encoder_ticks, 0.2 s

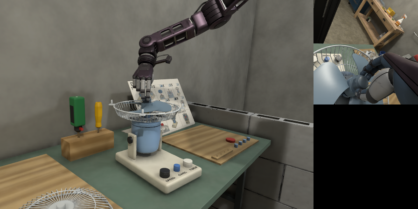R joints 59 46 -88 72 116 -64 -99, 444 -190 243, 0 0 -100, -33 94 0, 25, tips 12 20 104, 20 58 106, 5 57 105, -8 34 56, -17 33 50. Torso joints 911. Base. Camera 92 446 363, 43 -88 -20, -89 -45 4
2720,2570,1044,2869,3367,1320,927,25,12,20,104,20,58,106,5,57,105,-8,34,56,-17,33,50,911,0,0,2048

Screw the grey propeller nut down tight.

2705,2601,1051,2910,3364,1386,1005,7,15,43,97,19,49,103,5,51,102,-8,34,54,-18,33,48,911,0,0,2048
